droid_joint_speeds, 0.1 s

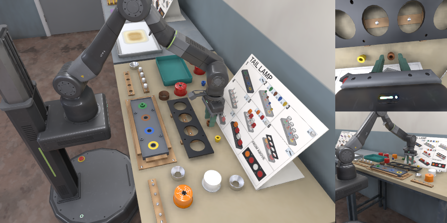R joints 18 49 72 0 59 -18, 587 -243 34, 0 0 -100, 1 100 0, 40. Torso joints 446. Base. Camera 236 -891 760, 18 70 -69, 97 -25 0

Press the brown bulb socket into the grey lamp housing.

[0.01, 0.03, 0.01, 0.00, -0.05, -0.01, 0.64, 0.000, 0.000, 0.000, 0.00]
